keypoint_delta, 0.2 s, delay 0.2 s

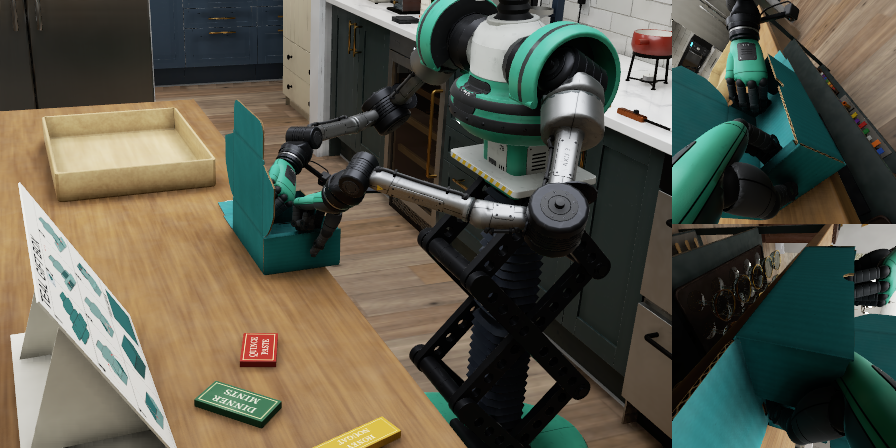R -153 681 1637, -73 63 -26, 34 1 -94, 0, tips 16 40 124, 22 52 126, 5 51 124, -12 50 120, -27 50 109. L -27 659 1456, -25 97 -1, 40 10 -91, 5, tips 15 -40 124, 23 -59 124, 6 -60 125, -10 -43 55, -22 -42 50. Base. Camera 1552, 1 39 92, 100 -2 0

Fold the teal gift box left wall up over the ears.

R501512501499498498499498499t504533483i496480490m500493496r500498499l500500500 L490504516514496473518503464t502491497i499504499m500504498r499500501l500501501 B500500500
